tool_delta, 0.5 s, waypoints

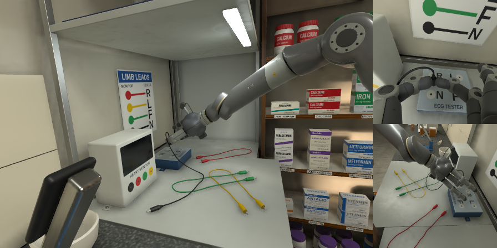R -83 226 843, -80 50 34, 35 -8 93, 4, tips 0 -17 159, 30 98 175, 0 11 161, -30 98 174. Base. Camera 352, -1 19 98, 100 6 0

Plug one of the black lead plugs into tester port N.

R490497503498499499496t500511493i500494502m500483490r500496502 B500500500
